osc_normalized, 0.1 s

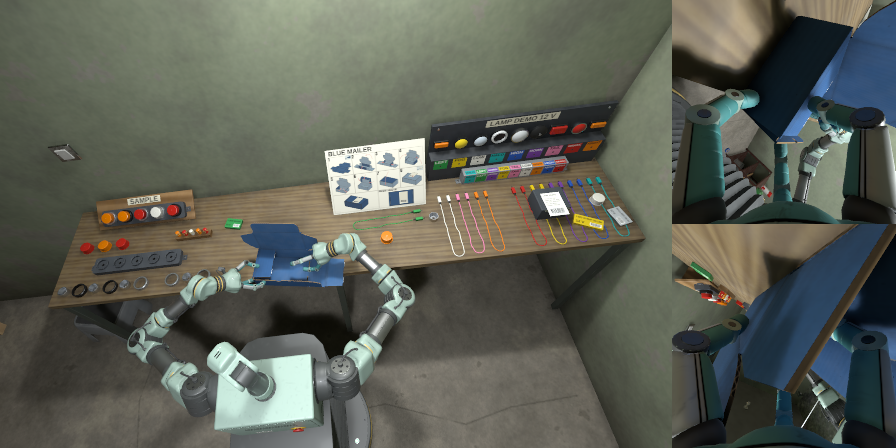R 542 -71 902, 5 89 -45, -100 1 -9, 84, tips 0 -52 147, 40 23 147, -44 26 147. L 493 103 909, 37 -72 -58, 82 -3 57, 67, tips 0 38 146, 40 -17 146, -34 -25 146. Base. Camera -188 -295 2238, 55 4 -83, -9 -99 -10

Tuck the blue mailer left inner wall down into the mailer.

[0.000, 0.000, 0.000, 0.000, 0.000, 0.000, -0.58, 0.000, 0.000, 0.000, 0.000, 0.000, 0.000, 0.000, 0.000, 0.000, 0.017, 0.003, 0.008, -0.018, 0.053, -0.033, 0.28, 0.000, -0.008, -0.003, -0.012, 0.007, -0.001, 0.011, 0.006, 0.001, 0.000, 0.000, 0.000]
